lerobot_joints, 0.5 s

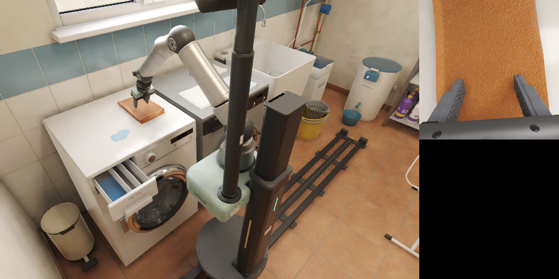R joints -9 40 -4 95 0 20 5, 686 59 899, 42 0 -91, 1 -100 0, 61. Torso joints 514. Base. Camera -441 607 1652, 56 -53 -64, -68 -73 1
{"j1.pos": -9.0, "j2.pos": 40.3, "j3.pos": -4.2, "j4.pos": 94.9, "j5.pos": 0.5, "j6.pos": 20.2, "j7.pos": 5.5, "grip.pos": 55, "t1.pos": 514.1, "forward.pos": 0.0, "left.pos": 0.0, "turn_left.pos": 0.0}

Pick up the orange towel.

{"j1.pos": -8.7, "j2.pos": 44.0, "j3.pos": -4.0, "j4.pos": 92.9, "j5.pos": 0.6, "j6.pos": 18.6, "j7.pos": 5.4, "grip.pos": 53, "t1.pos": 514.0, "forward.pos": 0.1, "left.pos": 0.0, "turn_left.pos": 0.0}
